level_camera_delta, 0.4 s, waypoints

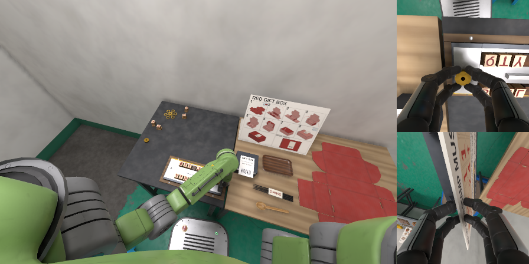R 655 424 -214, 34 93 -15, 0 16 99, 0, tips 18 -7 146, 18 7 146, -18 7 146, -18 -6 146. L 111 799 246, 0 100 0, -96 0 27, 6, tips 19 11 146, 18 -11 147, -18 -10 146, -18 10 146. Base. Head 8 55. Camera 1672, 0 82 57, 100 0 0

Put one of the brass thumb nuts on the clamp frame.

R500498500499500500501t500525484i501465477m501465477r499537472 L500503500500502500499t499499500i500501499m500500500r500500500 B500500500
